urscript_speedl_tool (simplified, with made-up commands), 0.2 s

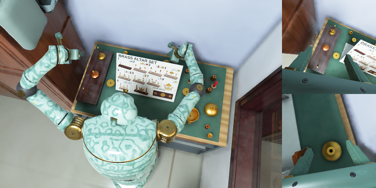R 156 1370 771, -51 85 14, 27 0 96, 77. L -370 965 582, 2 85 53, 100 0 -4, 75. Base. Camera 1444, -2 94 35, 100 2 0

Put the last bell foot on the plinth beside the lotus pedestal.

right: speedl(in_tool([-0.013, -0.002, 0.021, 0.00, 0.00, 0.00]), a=5)
right: rq_move(76)
left: speedl(in_tool([0.000, 0.000, 0.000, 0.00, 0.00, 0.00]), a=5)
left: rq_move(82)
set_base([0.000, 0.000, 0.00])
